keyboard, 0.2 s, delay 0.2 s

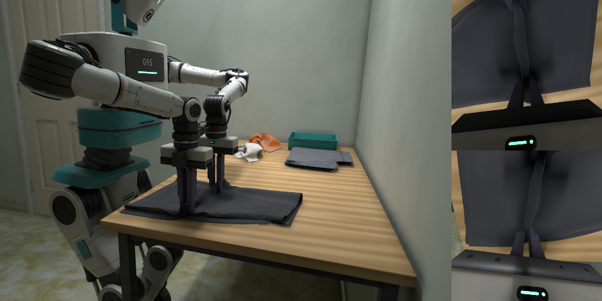R -95 324 739, 1 100 0, 92 -1 -40, 11. L -25 324 891, 1 100 -1, -92 1 39, 14. Base. Camera 1120, 0 22 98, 100 -2 0

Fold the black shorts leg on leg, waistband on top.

R> x6 L> x7
